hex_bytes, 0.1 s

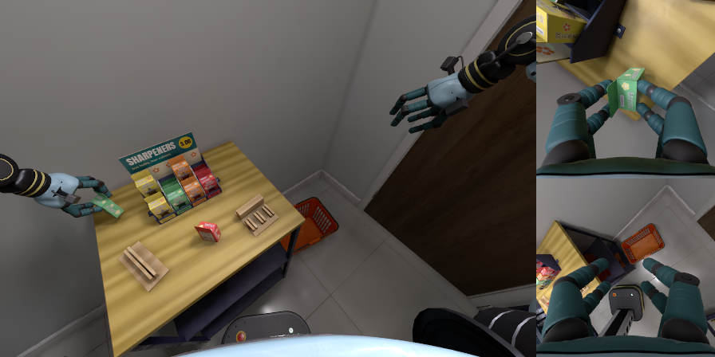R 365 284 442, -29 89 37, 94 33 -4, 44, tips 19 -30 131, 19 30 132, -19 30 131, -19 -30 131. L -504 466 309, 15 93 33, -38 36 -85, 28, tips 19 22 131, 19 -23 131, -19 -21 131, -19 23 131. Base. Camera 574, 0 77 64, 100 0 0

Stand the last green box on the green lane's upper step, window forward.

80080080080080080098F80080080080080080080080080080080080081179870C800800800E0C800800800800800800800800800800800800800800800
